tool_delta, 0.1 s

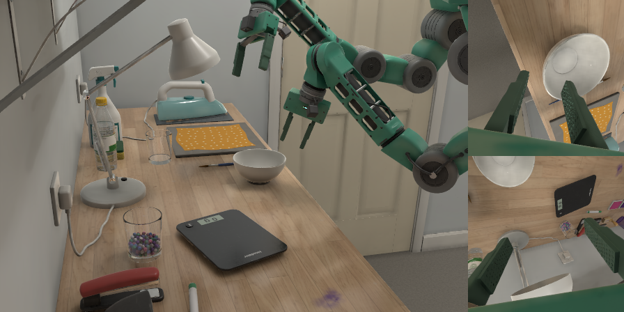R 43 263 1333, -19 85 -49, 58 -31 -75, 104. L 161 462 1313, -30 95 8, -92 -31 26, 46. Base. Camera 1494, 0 36 93, 100 -1 0

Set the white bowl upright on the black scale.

R500500500 L500499510500500500500 B500500500
